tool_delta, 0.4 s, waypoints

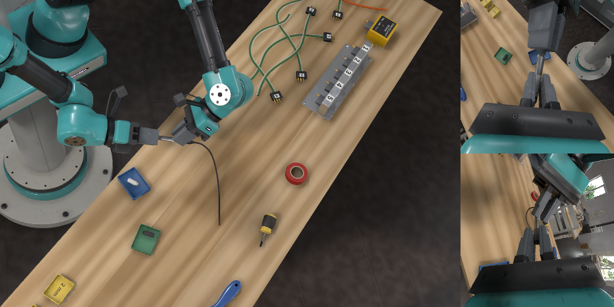R -17 1269 698, 95 30 9, 31 -86 -40, 11. L 52 1277 709, -64 68 -36, -19 31 93, 11. Camera 1451, 12 88 46, 99 -14 0

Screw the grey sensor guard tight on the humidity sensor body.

R500500500500500597496 L500500500501499499489
